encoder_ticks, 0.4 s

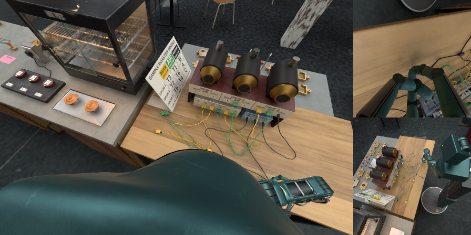R joints 64 37 43 -12 -75 -111, 323 -403 40, 30 35 -89, 57 69 46, 12, tips 0 29 106, 6 3 148, -6 3 148. Torso joints 834. Base. Head 19 60. Camera 93 22 852, 47 16 -87, 33 -94 0
2773,2467,2543,1912,1194,782,12,0,29,106,6,3,148,-6,3,148,834,0,0,2048,2266,2734

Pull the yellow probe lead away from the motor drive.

2745,2497,2478,1827,1202,960,10,0,28,104,-5,-3,141,4,-3,141,834,0,0,2048,2266,2734
